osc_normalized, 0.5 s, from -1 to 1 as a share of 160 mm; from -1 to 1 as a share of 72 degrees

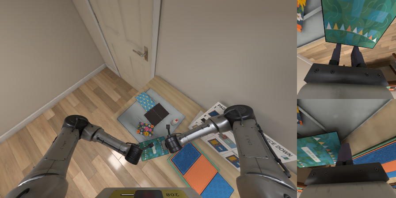R 218 -133 53, 0 -1 -100, 24 -97 1, 0. L 169 74 52, -1 1 -100, -97 -24 0, 30. Base. Head 0 66. Camera 220 0 803, 41 0 -91, 0 -100 0

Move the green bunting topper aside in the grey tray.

[0.005, -0.002, -0.132, 0.000, 0.000, 0.000, 1.00, 0.004, -0.003, -0.129, 0.000, 0.000, 0.000, 0.36, 0.000, 0.000, 0.000, 0.000, 0.000]
